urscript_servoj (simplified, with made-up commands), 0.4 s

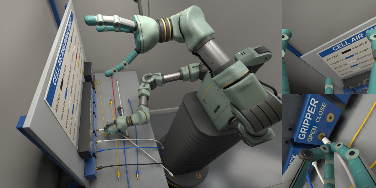R joints 71 14 -87 88 41 -99 -62, 695 -50 933, 87 -13 -48, -48 6 -87, 0, tips 0 -1 146, 5 5 149, -6 5 149. L joints 139 11 -95 66 -139 82 -51, 653 42 1536, 98 0 -17, 0 -100 0, 142, tips 0 82 147, 71 -41 147, -71 -41 147. Torso joints 360. Base. Camera 639 403 1732, -19 -65 -74, -98 20 8
right: servoj([1.2414, 0.2507, -1.5111, 1.5440, 0.7136, -1.7251, -1.0876])
right: rq_move(255)
right: set_thumb([0.000, -0.001, 0.146])
right: set_index([0.005, 0.005, 0.149])
right: set_middle([-0.006, 0.005, 0.149])
left: servoj([2.4280, 0.1838, -1.6615, 1.1603, -2.4188, 1.4249, -0.8967])
left: rq_move(0)
left: set_thumb([0.000, 0.082, 0.147])
left: set_index([0.071, -0.041, 0.147])
left: set_middle([-0.071, -0.041, 0.147])
set_torso([0.360])
set_base([0.000, 0.000, 0.0000])

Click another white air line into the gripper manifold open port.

right: servoj([1.2476, 0.2445, -1.5150, 1.5157, 0.7028, -1.6959, -1.1018])
right: rq_move(136)
right: set_thumb([0.000, 0.035, 0.114])
right: set_index([-0.039, -0.022, 0.093])
right: set_middle([0.038, -0.022, 0.095])
left: servoj([2.4260, 0.1825, -1.6615, 1.1571, -2.4185, 1.4231, -0.8978])
